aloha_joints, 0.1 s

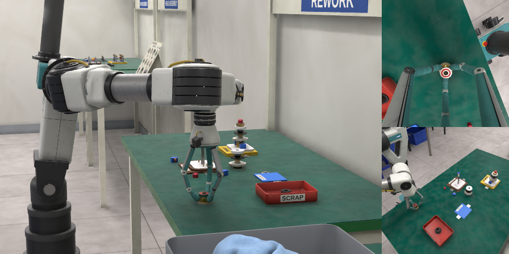R joints 107 56 -106 122 -90 81 127, 414 -173 17, 0 0 -100, -48 88 0, 25, tips 0 -18 200, 16 10 200, -17 10 200. Torso joints 249. Camera -47 -1779 533, 25 95 -19, 97 -26 0
[1.875, 0.972, -1.850, 2.136, -1.563, 1.411, 2.223, 0.14, 0.000, -0.018, 0.200, 0.016, 0.010, 0.200, -0.017, 0.010, 0.200, 0.249]

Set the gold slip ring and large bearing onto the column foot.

[1.892, 0.974, -1.838, 2.138, -1.542, 1.428, 2.221, 0.05, 0.000, -0.012, 0.198, 0.008, 0.004, 0.197, -0.009, 0.005, 0.197, 0.249]
